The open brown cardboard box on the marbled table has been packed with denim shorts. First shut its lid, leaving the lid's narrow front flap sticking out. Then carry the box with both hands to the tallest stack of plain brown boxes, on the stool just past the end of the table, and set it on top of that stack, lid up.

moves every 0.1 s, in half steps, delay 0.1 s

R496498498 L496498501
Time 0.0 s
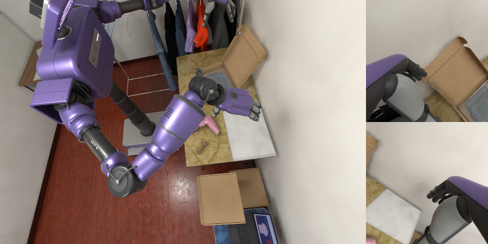C564 R533707355500600500600500509168t526482716i537682718m507683719r478684713l451681680e412661265 L527708541500600500400500491168t526518716i537318718m507317719r478316713l451319680e404688605

R497492500e524512524 L496492498
R497480500e526524530 L497480497e518504469
R496466501e527524535 L497466497e518500460
R497452500e530512538 L499450498e520486459
R496454501e530504538 L494452500e520480462
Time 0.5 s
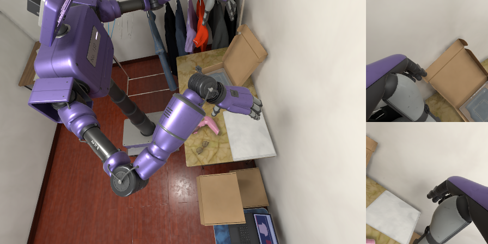C564 R533702355500600500600500509168t526481716i537682718m507683719r478684713l451681680e413663267 L528703541500600500400500491168t526518716i537318718m507317719r478316713l451319680e405688603

R497460503e529498536 L496458498e518478466
R498466501e526494533 L498466501e515476471
R497468500e523492533 L497468500e513476473
R497462500e524490534 L496460498e515472471
R497456500e524488534 L496456498e516470470
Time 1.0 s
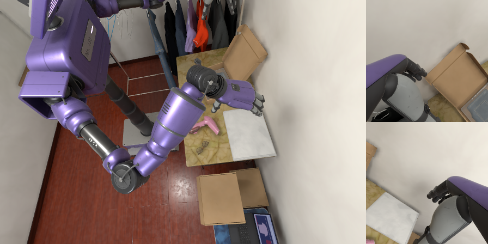C564 R533691355500600500600500509168t526481716i537682718m507683719r478684713l451681680e415661270 L527693541500600500400500491168t526518716i537318718m507317719r478316713l451319680e406682599

R497458500e524490534 L497458500e516470470
R497462500e523492536 L497464500e515472471
R497462500e524494537 L497462500e515474468
R496466501e524498540 L499464498e515478466
R496476501e521506540 L497476497e512486465
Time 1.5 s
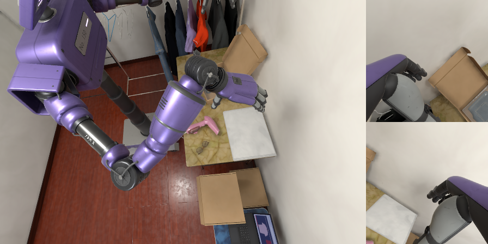C564 R533681355500600500600500509168t526481716i537682718m507683719r478684713l451681680e416657273 L527682541500600500400500491168t526518716i537318718m507317719r478316713l451319680e407676596

R497492500e521514537 Le512496468
hold
hold
L497496500
hold
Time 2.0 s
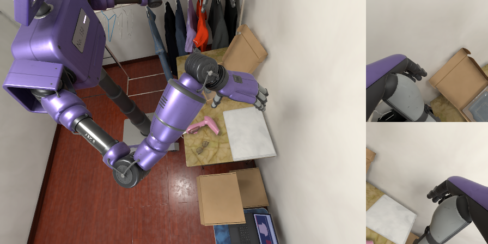C564 R533680355500600500600500509168t526481716i537682718m507683719r478684713l451681680e416659275 L528681541500600500400500491168t526518716i537318718m507317719r478316713l451319680e407675592

L497498500500500497500t500493501i500507501m500508500r500508500l500505503
L506506498502498496500t500489501i500512501m500512500r500512500l500509505
L516518494502498493500t500487501i500513500m500512500r500512500
L529532491502496487500t500487500i500511500m500512500r500512500l501508504
L539544490503494482500t500487500i500512500m500512500r500512500l501509504
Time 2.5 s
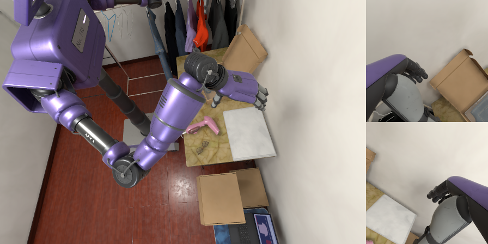C564 R533679355500600500600500509168t526481716i537682718m507683719r478684713l451681680e417658275 L531684540504600501401504489148t527505718i537332719m507330719r478329713l451328685e406676592

L551558485505492475500t500488500i500512500m500512500r500512500l501509504
L559568483505492469500t500487500i500511500m500512500r500512500l500509504
L565574481507492468500t500488500i500512500m500512500r500512500l500510503
L567576479505490466500t500489500i500512500m500512500r500512500l500511502
L567578479504490465500t500490500i500512500m500512500r500512500l500511500
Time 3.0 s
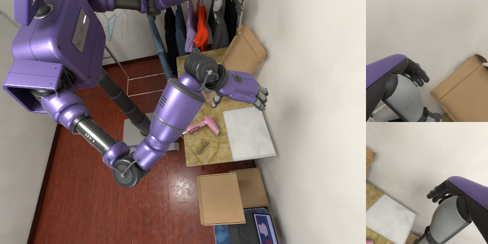C564 R533679355500600500600500509168t526481716i537682718m507683719r478684713l451681680e417658275 L548700537525597507405526483108t526485718i537352719m507350719r478349713l452347692e402688588

L567578482507492465500t500490500i500512500m500512500r500512500e488552452
L568574484505492466500t500491500i500512500m500512500r500512500l500508499e495544446
L567570489505492469500t500491500i500512500m500512500r500512500l500511500e503536439
L569566494505494475500t500491500i500512500m500512500r500512500l500512500e513524436
L569554504503496479500t500491500i500512500m500512500r500512500l500512500e523506438
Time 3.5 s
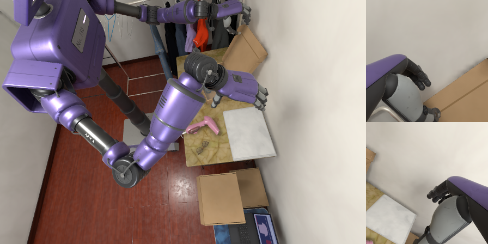C564 R533679355500600500600500509168t526481716i537682718m507683719r478684713l451681680e417658275 L569720533547587515416549477073t526470718i537371719m507370719r478369713l452363691e399701577

L567546511501498486500t500490500i500512500m500512500r500512500l500511500
L560534517t500490500i500505500m500505500r500505500l500512500
L548524516t500490500i500504500m500505500r500505500l500505500
L536514514499500493500t500499500i500503500m500502500l500504500
L522508510t500492498i500508499m500506499
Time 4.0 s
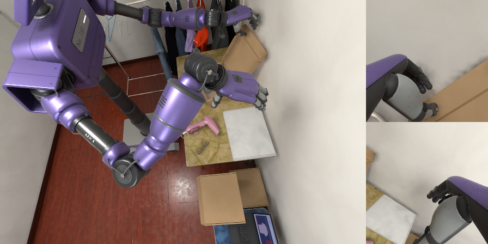C564 R533679355500600500600500509168t526481716i537682718m507683719r478684713l451681680e416658275 L587731536551584516419554476045t527455718i537384720m507383719r478382713l452378691e405699566

L509502508t500499500i500501500m500501500
L501496504t500490498i500503499m500502499
Lt499501501i500496500m500499500
Lt500500501
hold
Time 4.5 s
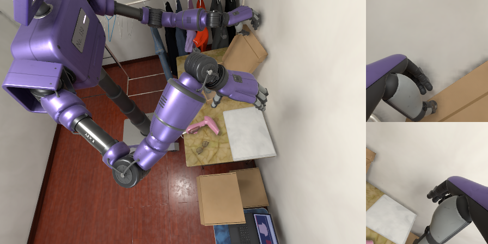C564 R533679355500600500600500509168t526481716i537682718m507683719r478684713l451681680e417658275 L590732538553583516420555476038t526450717i537387719m507386719r478384713l452380691e406699564

hold
hold
L496494501
hold
L496494501
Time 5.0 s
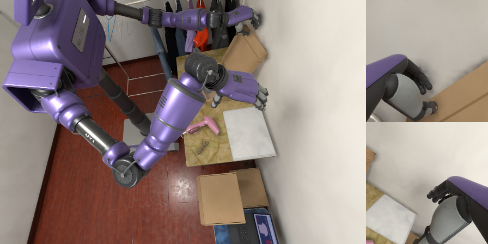C564 R533679355500600500600500509168t526481716i537682718m507683719r478684713l451681680e417658275 L590732538553583516421556476040t527451718i537385719m507386719r478384713l452380691e406699564

hold
hold
L497506500
L497518500500500503500
L496536501498500510500
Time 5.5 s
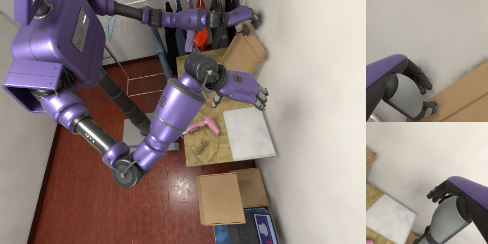C564 R533679355500600500600500509168t526481716i537682718m507683719r478684713l451681680e417658275 L589733538553583516420555476040t527451718i537385719m507385719r478384713l452380691e406699564

L493548501496500514500
L486556499493500517500e529474467
L480560496493500519500e532470464
L476558494493500525500
L471554491491500526500
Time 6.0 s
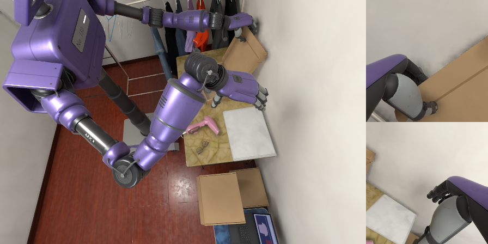C564 R533679355500600500600500509168t526481716i537682718m507683719r478684713l451681680e417658275 L586749537539591512412541474040t527451718i537385719m507385719r478384713l452380691e408697562

L464538489493500522500l500501500
L454520487495498515500
L443496483498498510500
L433480481500500506500
L425474478e485514516
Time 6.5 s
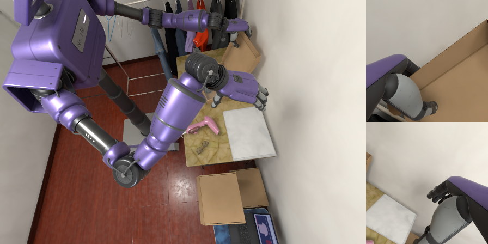C564 R533679355499600500600501509168t526481716i537682718m507683719r478684713l451681680e417658276 L573756533525597508408526472040t527451718i537385719m507385719r478384713l452380691e407699562

L418476476
L411480474
L406486470
L399494469e477520510
L397502467
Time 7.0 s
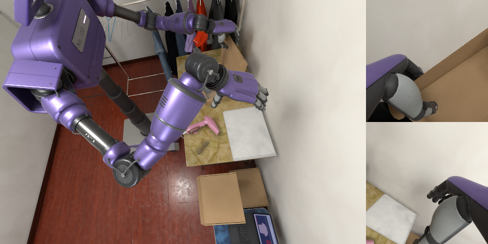C564 R533679355499600500600501509168t526481716i537682718m507683719r478684713l451681680e417658276 L550750526527596507408528472040t527451718i537385719m507385719r478384713l452381691e393710573

L397512470
L399522469
L399530469e470524499
L402538469e469522501
L406546470e468526496
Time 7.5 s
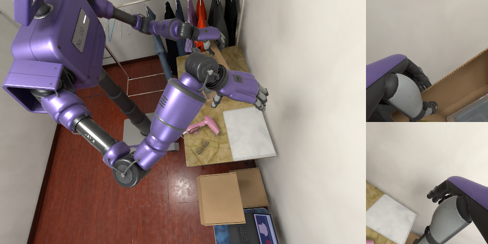C564 R533679355499600500600501509168t526481716i537682718m507683719r478684713l451681680e417658276 L522755517526596507408527472040t527451718i537385719m507385719r478384713l452381691e378721579

L408556473e464528495
L411566474501500504500e457530493
L417572474503500497500e448532492
L421582476505500490500e438536493
L428588478508500482500e431536491
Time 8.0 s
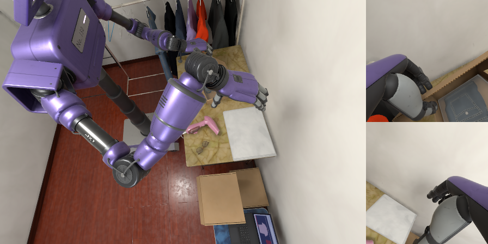C564 R533679355499600500600501509168t526481716i537682718m507683719r478684713l451681680e417658276 L501769511528596508408529472040t527451718i537385719m507385719r478384713l452381691e360730581

L435594480509500477500t499500499e427536486
L440598483509500471500e428534481
L447602485509500468500e437532473
L453602485509502468500i500499500m500499500e451528465
L463594487509502471500t501497500i500501500m500501500e472522461
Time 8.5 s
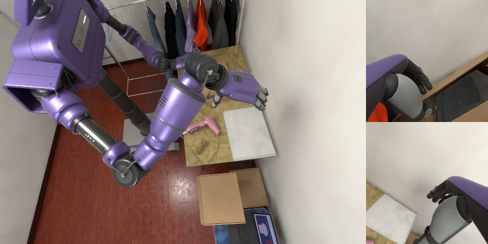C564 R533679355500600500600501509168t526481716i537682718m507683719r478684713l451681680e417658276 L485796507553583517420555475040t526452717i537385719m507385719r478384713l452381691e337740579

L472582489507502475500t501493499i500503500e490516458
L482564492504500483500t501490498i500504499m500502499r500505500l500505500e507512462
L488546495503500492500t500503501i500499501m500499501r499500500l500499500e514508470
L493528498503500497500i500498501m500499501r500499500l500499500
L494518500500500500500l500497500
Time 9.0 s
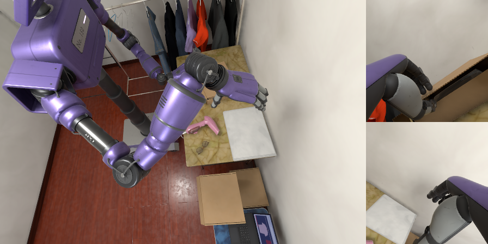C564 R533679355500600500600500509168t526481716i537682718m507683719r478684713l451681680e417658276 L481813505569569521434572480035t527447717i537386719m507386719r478386713l452382691e330745571

L496512501
L497510500501500502500
L497508500
L496506498500500500500
L496504498
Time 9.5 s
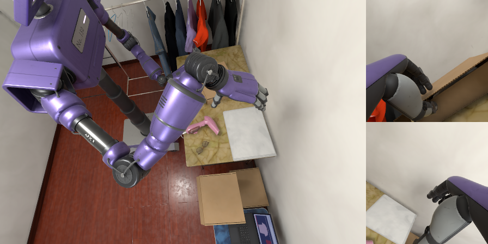C564 R533679355500600500600500509168t526481716i537682718m507683719r478684713l451681680e417658276 L481816505569569522434573480040t526452718i537385720m507385720r478384713l452381691e330745569

L497506500
L497506500502500499500
L497504500
L497502500
hold
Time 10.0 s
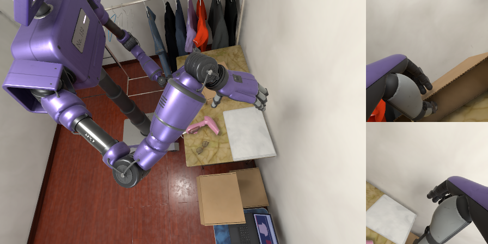C564 R533679355500600500600500509168t526481716i537682718m507683719r478684713l451681680e417658276 L480818505570568522435573481040t526452718i537385720m507385720r478384713l452381691e330746568

L499500498
hold
L497498500
hold
R496498501 Lt500503500i500497500m500497500r500497500l500497500
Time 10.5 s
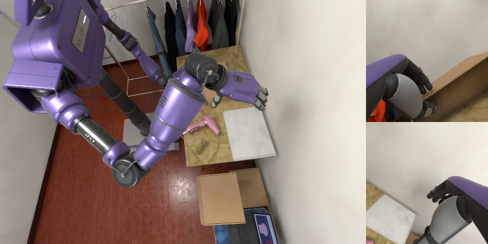C564 R533679355500600500600500509168t526481716i537682718m507683719r478684713l451681680e417658276 L480818505570568522435573481040t526452718i537385720m507385720r478384713l452381691e331746567

R495504507502502499500 L490496498t500513500i500488500m500488500r500488500l500488500
R497514515503506500500 L482494494t500521500i500480500m500482500r500484500l500481500
R496528530506510500500 L468492491t500524500i500476500m500481500r500483500l501481500
R495540544508514501500 L457490487t500520500i500479500m500479500r500481500l501484500
R493558559511518501500 L446486483499500498500r500484500
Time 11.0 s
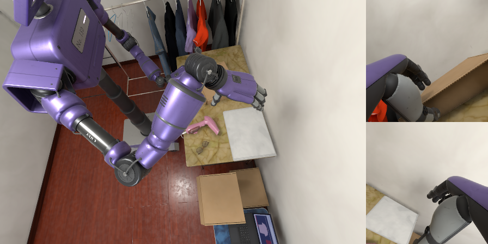C564 R533684360500600503600500503168t526481716i537682718m507683719r478684713l451681680e417661277 L476817503570568522434573481087t526476718i537361720m507364720r478365713l452359691e328746568

R492568567511522501500 L443478486497498500500l500493500e483502502
R493576575514524501500 L450470491490494504500l499495500e484500506
R494578579514524501500 L465460496481492509500
R493580580515524503500 L480448504471488512500
R493580580515526503500 L489438509465484514500
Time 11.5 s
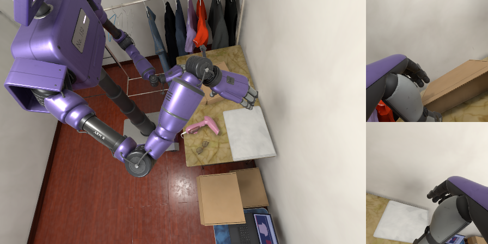C564 R532701377501599515599502483168t526481716i537682718m507683719r478684713l451681680e419674287 L464811500567572518433569472105t526484718i537353720m507353720r478352713l452348691e319746572

R493580580514526501500e515556572 L496434514463480516500
R491580582514524501500 L497432515461480516500
R491578582516524500500 L504436517461480516500e515502490
R491578579516526500500 L513444521461480516500e526502488
R493580580516526500500 L527454525463478516500e538504480
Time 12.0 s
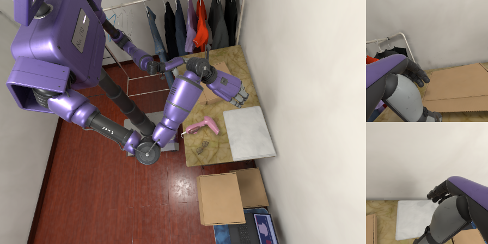C564 R531725402505595530590509458168t526481716i537682718m507683719r478684713l451681680e420690302 L462794503550587495431536437105t526484718i537352720m507353720r478352713l452348691e313746573

R493582580514524501500 L539462527463480516500e550504478
R491582582513524500500 L550470528463480516500e558502479
R490580580514526498500 L554476532462480517500e564502476
R490578580516528500500 L557476533462480514500e568500475
R490580580516526500500 L556476534463480516500e570498477
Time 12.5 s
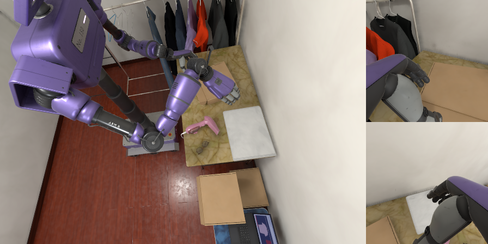C564 R530747425512590541577518439168t526481716i537682718m507683719r478684713l451681680e418705321 L474786509537587468442495419105t526484718i537352720m507353720r478352713l452348691e322746570

R491580582516526500500 L556478534463480516500e574494476
R490582580514526498500 L556482534463480516500
R490580580514526498500 L554482532463480516500
R488578581514528498500e483526599 L554480532463480516500
R490578577514528498500e486518600 L553482531463480516500
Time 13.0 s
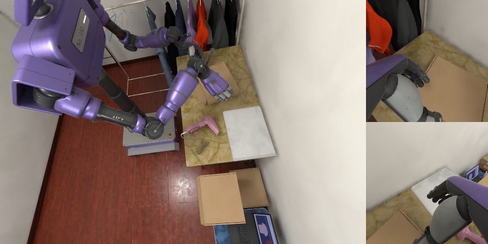C564 R530769447522584550560529425168t526481716i537682718m507683719r478684713l451681680e412717344 L489781515530575441461453421105t526484718i537352720m507353720r478352713l452348691e336745565

R492578573514524498500e485516595 L554484532463480516500
R490578562511520501500e487510586 L553484531463480516500
R491572548509518498500e490504574 L552484529465480517500e586468502
R495558531506512498500 L552484526465478517500e584460520
R494546518504508499500 L552484532466478516500e582460509
